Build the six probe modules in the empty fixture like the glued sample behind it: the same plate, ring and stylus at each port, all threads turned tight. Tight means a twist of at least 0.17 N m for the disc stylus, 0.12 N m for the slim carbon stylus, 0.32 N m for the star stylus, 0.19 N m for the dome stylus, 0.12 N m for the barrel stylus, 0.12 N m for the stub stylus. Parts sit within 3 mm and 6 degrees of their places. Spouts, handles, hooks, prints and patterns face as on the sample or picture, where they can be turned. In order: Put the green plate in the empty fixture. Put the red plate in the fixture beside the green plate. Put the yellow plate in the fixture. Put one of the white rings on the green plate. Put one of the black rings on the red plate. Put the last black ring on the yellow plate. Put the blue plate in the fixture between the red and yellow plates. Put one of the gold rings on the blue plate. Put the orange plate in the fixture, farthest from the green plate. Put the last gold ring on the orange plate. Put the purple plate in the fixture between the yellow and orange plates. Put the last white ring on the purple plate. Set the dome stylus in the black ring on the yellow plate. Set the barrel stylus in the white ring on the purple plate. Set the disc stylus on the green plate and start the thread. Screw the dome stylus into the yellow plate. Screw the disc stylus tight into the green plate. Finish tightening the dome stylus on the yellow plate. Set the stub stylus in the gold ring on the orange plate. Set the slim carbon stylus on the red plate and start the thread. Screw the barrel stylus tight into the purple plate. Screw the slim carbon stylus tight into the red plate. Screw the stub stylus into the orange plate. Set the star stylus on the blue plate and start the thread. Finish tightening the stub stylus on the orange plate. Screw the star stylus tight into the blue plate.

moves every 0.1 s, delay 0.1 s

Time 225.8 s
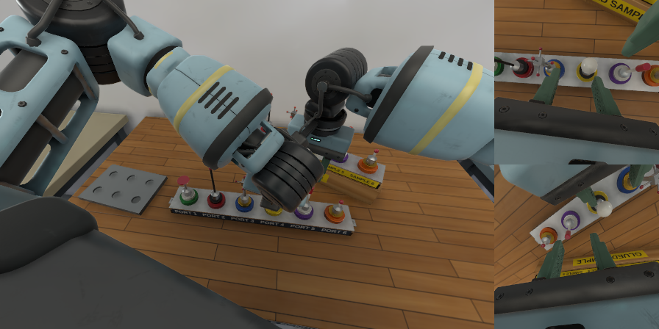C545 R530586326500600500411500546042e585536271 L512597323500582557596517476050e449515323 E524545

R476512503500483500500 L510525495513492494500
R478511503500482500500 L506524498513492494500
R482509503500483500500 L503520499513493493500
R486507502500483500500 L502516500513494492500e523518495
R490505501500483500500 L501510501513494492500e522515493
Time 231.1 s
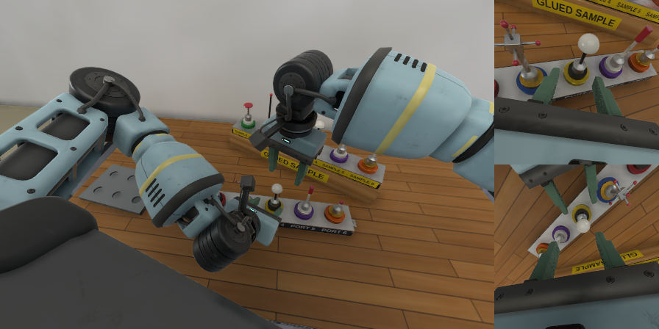C545 R521584325500600501422500563064e579535273 L511610321543560568585500447052e436543330 E524545

R526473484 L477470500486500509500e461460490
R518482489 L476469504486500509500e458463486
R510490493 L478470505486500508500e461469484
R504496498 L481473505487500508500
R501499500 L485479504487500508500
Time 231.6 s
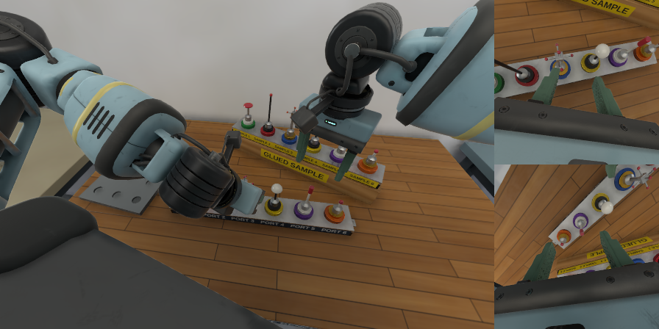C545 R533571318500600501422499563070e591529267 L499593321531581550585500447052e415524324 E524545

L490488501486499509500
L494493499489499507500
L498497499495500503500
hold
hold
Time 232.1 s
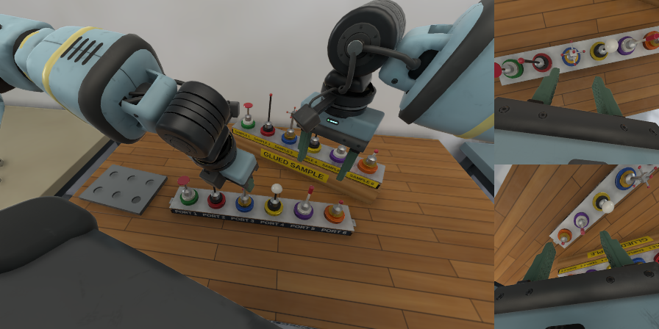C545 R533571318500600500422500563070e591529267 L494586322520592533585500447052e409518320 E524545

hold
hold
hold
hold
hold
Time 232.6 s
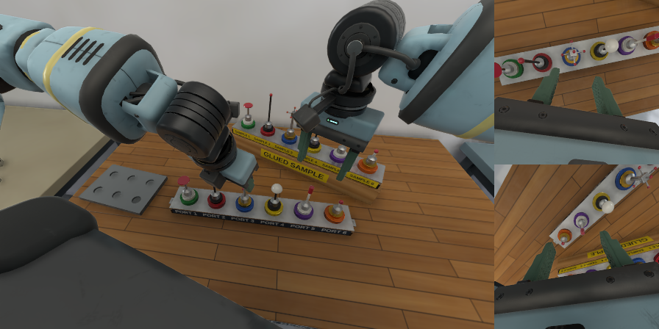C545 R533571318500600500422500563070e591529267 L494586322520592533585500447052e409518320 E524545

hold
hold
hold
hold
hold
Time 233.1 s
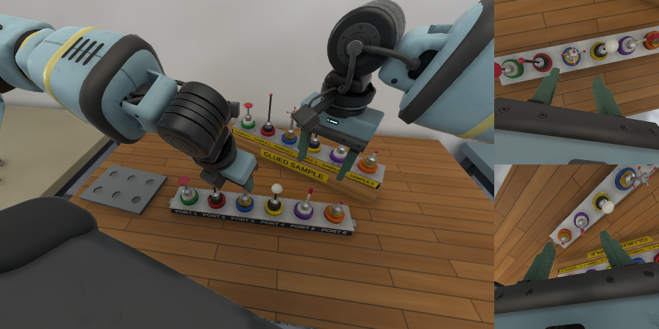C545 R533571318500600500422500563070e591529267 L494586322520592533585500447052e409518320 E524545

done
